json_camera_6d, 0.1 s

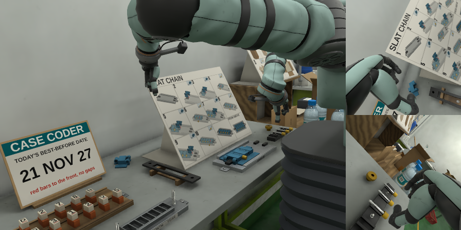R 411 15 1159, 21 88 42, 60 -46 65, 24, tips 14 14 90, 13 65 91, 5 36 62. L -54 -58 849, 5 97 25, 23 23 -95, 33, tips 13 -8 92, 13 -70 92, 5 -36 62. Base. Camera 395, -5 -97 -25
{"right": {"position": [0.411, 0.015, 1.159], "rotation": [-0.770, -0.117, 0.627, 0.601, -0.460, 0.654], "gripper": 0.024, "thumb": [0.014, 0.014, 0.090], "index": [0.013, 0.065, 0.091], "middle": [0.005, 0.036, 0.062]}, "left": {"position": [-0.054, -0.058, 0.849], "rotation": [0.973, -0.103, 0.207, 0.226, 0.230, -0.947], "gripper": 0.033, "thumb": [0.013, -0.008, 0.092], "index": [0.013, -0.070, 0.092], "middle": [0.005, -0.036, 0.062]}, "base": [0.000, 0.000, 0.000]}

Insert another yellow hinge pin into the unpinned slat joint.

{"right": {"position": [0.421, 0.044, 1.152], "rotation": [-0.775, -0.109, 0.622, 0.585, -0.494, 0.643], "gripper": 0.024, "thumb": [0.014, 0.014, 0.090], "index": [0.013, 0.065, 0.091], "middle": [0.005, 0.036, 0.062]}, "left": {"position": [-0.054, -0.058, 0.849], "rotation": [0.973, -0.104, 0.207, 0.226, 0.229, -0.947], "gripper": 0.033, "thumb": [0.013, -0.007, 0.092], "index": [0.012, -0.070, 0.092], "middle": [0.005, -0.036, 0.062]}, "base": [0.000, 0.000, 0.000]}
